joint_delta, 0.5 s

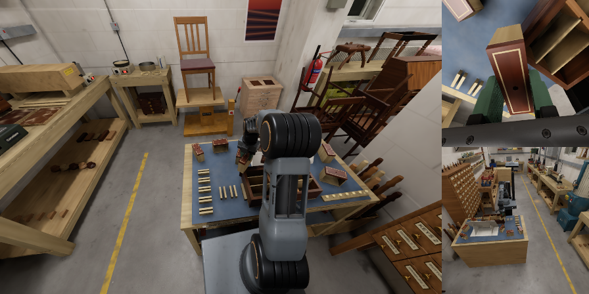R joints 10 26 103 0 51 35, 506 -82 989, 0 0 -100, -71 -70 0, 36. Torso joints 531. Base. Head -11 45. Camera 20 151 1562, 70 -14 -70, -19 -98 0

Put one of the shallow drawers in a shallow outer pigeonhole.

R564474550498475806490 B500500500
